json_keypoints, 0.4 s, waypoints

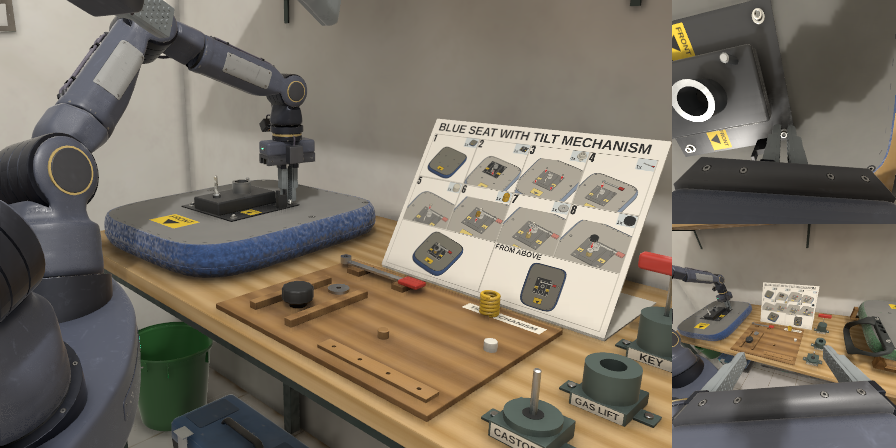R 283 -345 415, 62 67 -41, 75 -66 5, 110. L 470 542 89, 0 0 -100, 96 27 0, 8. Base. Camera 248 -724 391, 24 93 -28, 97 -25 0
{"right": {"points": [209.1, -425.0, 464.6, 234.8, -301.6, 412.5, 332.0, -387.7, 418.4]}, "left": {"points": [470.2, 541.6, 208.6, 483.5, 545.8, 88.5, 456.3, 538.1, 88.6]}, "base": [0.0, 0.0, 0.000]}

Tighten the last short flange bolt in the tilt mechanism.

{"right": {"points": [208.8, -425.2, 464.5, 234.6, -301.7, 412.5, 331.7, -387.9, 418.5]}, "left": {"points": [473.9, 540.7, 208.6, 482.5, 535.9, 88.6, 465.1, 545.9, 88.6]}, "base": [-0.2, -0.1, -0.001]}
